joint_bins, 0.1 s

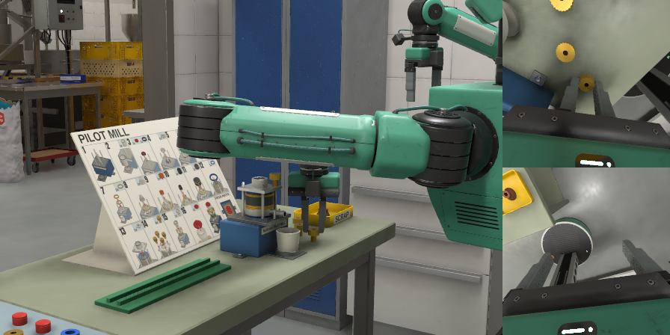R joints 123 60 -86 118 122 -110 65, 417 -284 304, -1 -1 -100, 0 -100 1, 110. L joints 97 42 -100 128 91 -82 30, 433 135 34, 0 -1 -100, -82 -57 0, 24. Torso joints 578. Camera -549 1366 440, 68 -71 -17, -72 -69 0

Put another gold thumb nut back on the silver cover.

128 128 128 128 128 128 128 255 130 128 130 128 132 126 127 0 128
